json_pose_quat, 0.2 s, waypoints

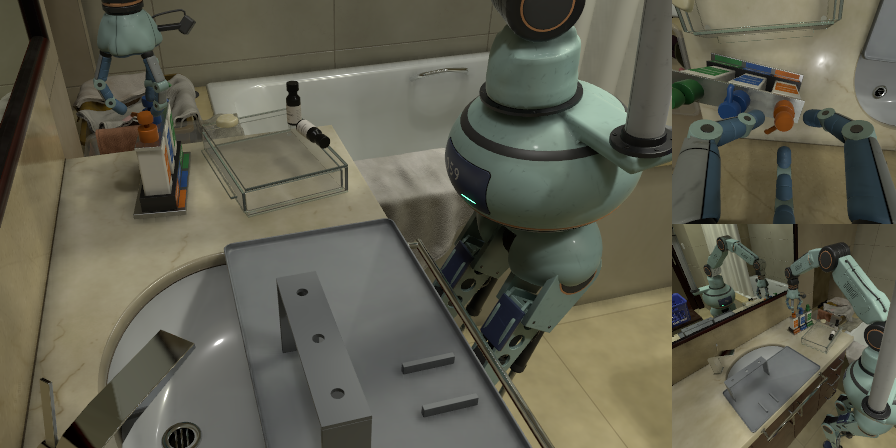R 575 -172 980, -1 0 -100, 48 88 0, 50, tips 0 -33 146, 28 16 146, -28 17 146. Base. Camera 604 863 1413, -27 -78 -57, -94 33 -1
{"arm": {"position": [0.575, -0.172, 0.980], "rotation": [0.002, -0.246, -0.969, 0.001], "gripper": 0.050, "thumb": [0.000, -0.033, 0.146], "index": [0.028, 0.016, 0.146], "middle": [-0.028, 0.017, 0.146]}, "base": [0.000, 0.000, 0.000]}

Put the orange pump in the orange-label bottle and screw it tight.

{"arm": {"position": [0.575, -0.172, 0.962], "rotation": [0.003, -0.202, -0.979, 0.001], "gripper": 0.042, "thumb": [0.000, -0.029, 0.146], "index": [0.024, 0.014, 0.146], "middle": [-0.025, 0.015, 0.146]}}
